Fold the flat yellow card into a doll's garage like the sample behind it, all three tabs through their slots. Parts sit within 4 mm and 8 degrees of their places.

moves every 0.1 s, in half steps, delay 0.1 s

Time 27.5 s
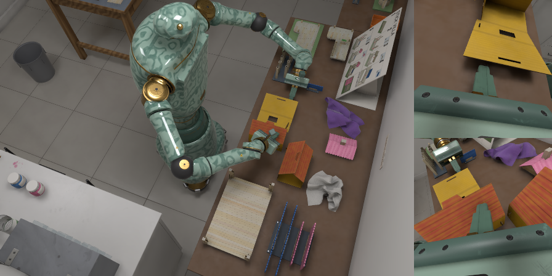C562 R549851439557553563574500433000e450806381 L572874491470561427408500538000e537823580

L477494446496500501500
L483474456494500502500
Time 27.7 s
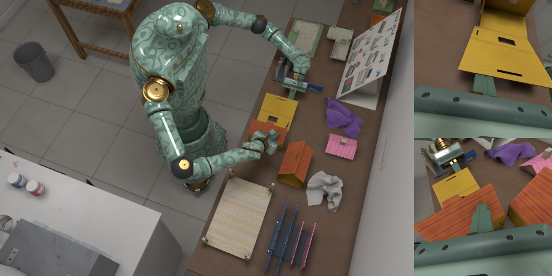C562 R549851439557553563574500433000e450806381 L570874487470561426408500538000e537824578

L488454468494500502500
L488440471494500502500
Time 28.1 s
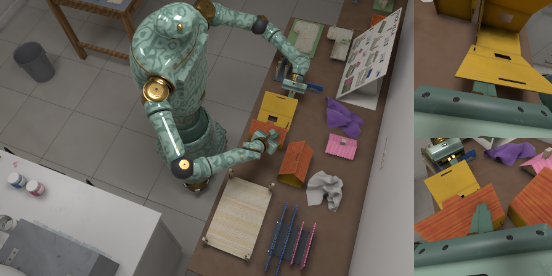C562 R549851439557553563574500433000e450806381 L567865480469557424408500538000e538823576

L478446447494500502500
L476456442494500502500
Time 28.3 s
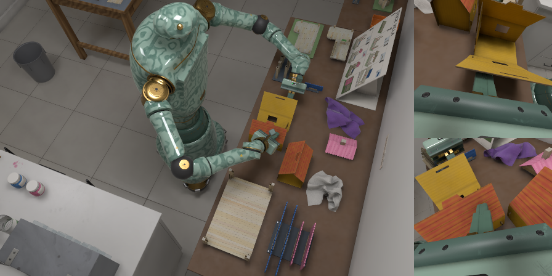C562 R549851439557553563574500433000e450806381 L565858473468555423408500538000e539821574

L474466440496500501500
L474476440496500501500
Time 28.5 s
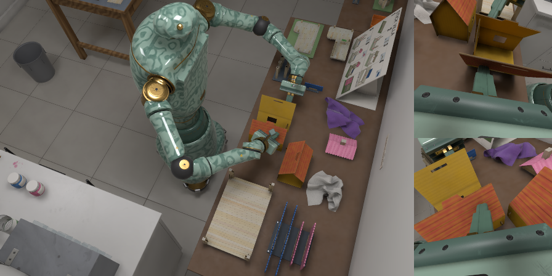C562 R549851439557553563574500433000e450806381 L563855469468554422408500538000e540821572

L477482446
L481492453
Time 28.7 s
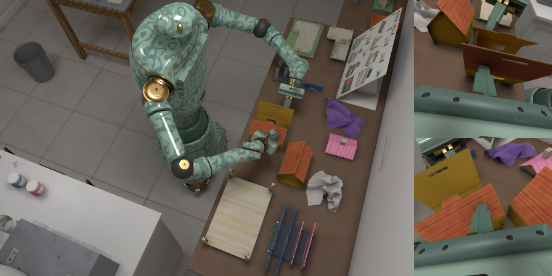C562 R549851439557553563574500433000e451806381 L560852462468553422408500538000e540821568

L483496459
L485498465
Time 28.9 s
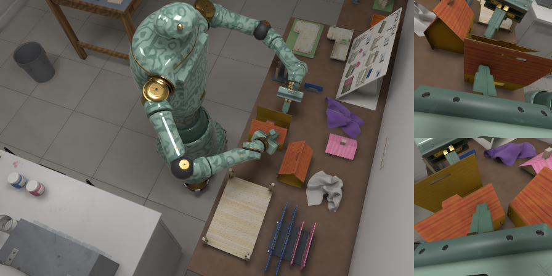C562 R549851439557553563574500433000e451806381 L558852458468553422408500538000e540821565

L487496469
L488492474
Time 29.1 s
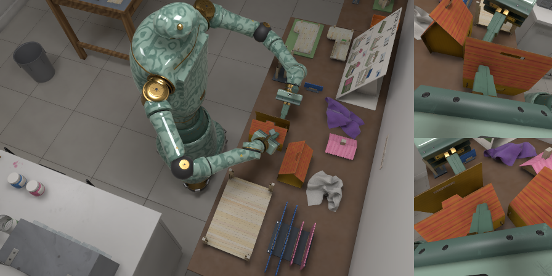C562 R549851439557553563574500433000e450806381 L557852454468553422408500538000e540821562

L489486475
L488480474
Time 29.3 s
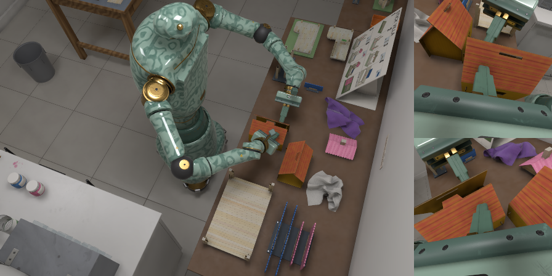C562 R549851439557553563574500432000e450806381 L555850451468553422408500538000e541820559

L488478474
L488488474
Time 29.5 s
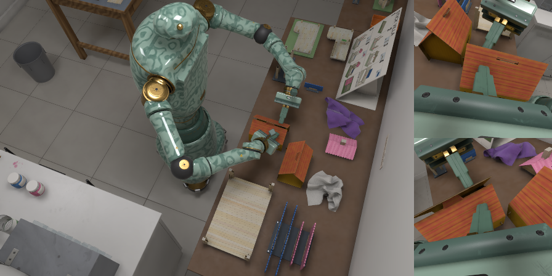C562 R549851439557553563574500432000e450806381 L555849449468553422407500538000e541820558

L489500475
R501504504 L491508481
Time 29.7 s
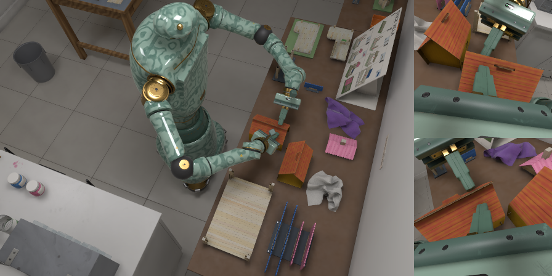C562 R549851439557553563574500433000e450806381 L554848446468553422407500538000e541819556

R502504509 L493510485
R502504511 L492512488
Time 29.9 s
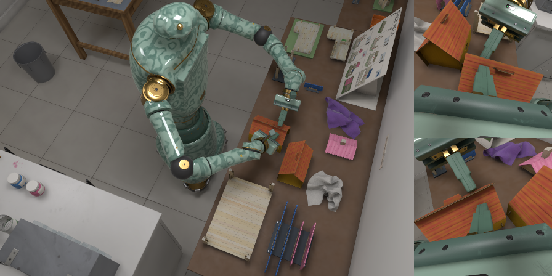C562 R549851439557553562574500432000e450806381 L553848445468553422407500538000e541819554

hold
hold
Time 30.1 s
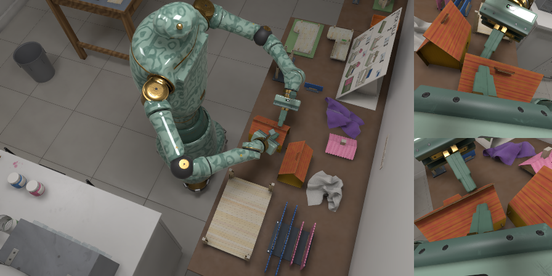C562 R549851439558553562573499432000e450806381 L553848445468553422407500538000e541819554

R500496500 L497498500
R494484487503498500522 L505484515500500500522
R487460464 L515460535
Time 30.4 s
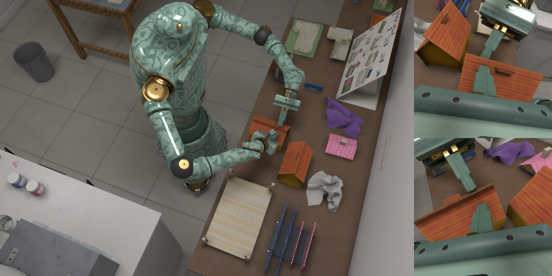C562 R549851438557553562574500433000e450806380 L553848445468553422408500538000e541819555

R475440447502500499540 L520438557500500500540
R463434445500500500539 L511434567500500500539
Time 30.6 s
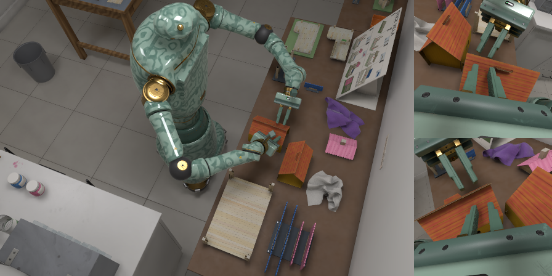C562 R547846434557553563574500433036e445803378 L555843449468553422407500538036e543816560

R451438450500500500540 L498440571500500500540
R441442459500498500540 L486444573498502501540e499486572
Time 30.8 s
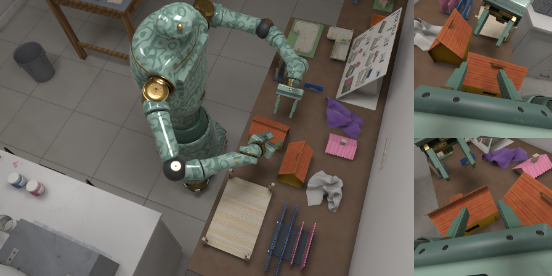C562 R544841429557553563574500432061e443801377 L556837455468553422407500538061e543815564

R437448467500498500523 L479448571498502501523e495488568
R459466480 L483468547e496492544
